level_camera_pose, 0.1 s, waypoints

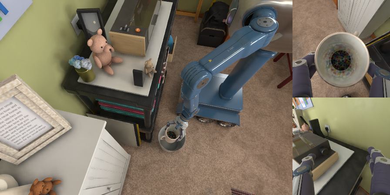R 15 507 1130, -81 33 -48, -49 7 87, 126, tips 0 -75 146, 12 74 147, -12 74 147. L 155 1081 262, -39 82 -42, -74 0 68, 82, tips 0 51 146, 12 -48 146, -12 -48 146. Camera 1628, -2 90 44, 100 2 0
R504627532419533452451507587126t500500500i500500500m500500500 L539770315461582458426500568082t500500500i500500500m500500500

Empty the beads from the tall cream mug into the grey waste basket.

R504627533419532451451507587126 L539773316462582457425500567067t500466495i500527497m500528497
